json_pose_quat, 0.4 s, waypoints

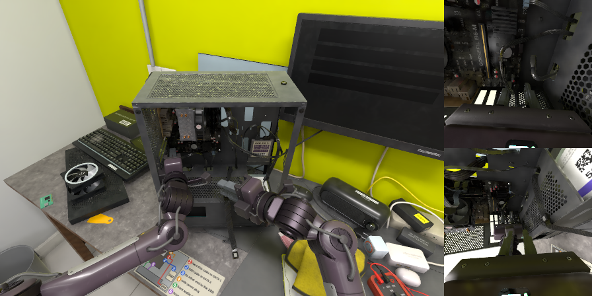R 541 -6 231, 66 69 -30, -13 -28 -95, 20. L 692 160 218, 97 22 -9, -9 0 -100, 26. Base. Head 0 38. Camera 142 0 680, 79 0 -61, 0 -100 0
{"right": {"position": [0.541, -0.006, 0.231], "rotation": [0.539, -0.762, 0.260, -0.249], "gripper": 0.020}, "left": {"position": [0.692, 0.160, 0.218], "rotation": [0.532, -0.573, 0.465, -0.415], "gripper": 0.026}, "base": [0.000, 0.000, 0.000], "head": [-0.001, 0.658]}

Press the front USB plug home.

{"right": {"position": [0.540, -0.007, 0.232]}, "left": {"position": [0.691, 0.159, 0.218], "rotation": [0.532, -0.573, 0.465, -0.416]}}
